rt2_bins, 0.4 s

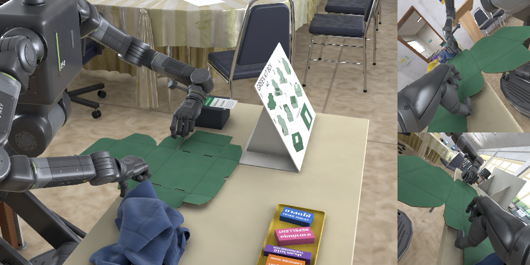R 288 -146 16, 13 32 -94, 34 87 35, 31, tips 16 14 108, 16 78 108, 6 43 74, -10 40 66, -22 39 60. L 371 141 17, -10 -33 -94, 26 90 -35, 31, tips 17 -14 108, 16 -78 107, 6 -44 75, -10 -40 66, -22 -39 60. Base. Camera 625 -1454 869, -10 88 -46, 99 12 0

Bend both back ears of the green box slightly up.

0 128 129 138 152 118 127 187 128 129 128 128 128 128 128 128 128 128 128 128 128 128 128 127 127 138 103 135 127 190 128 127 127 128 128 128 128 128 128 128 128 128 128 128 128 128 128 128
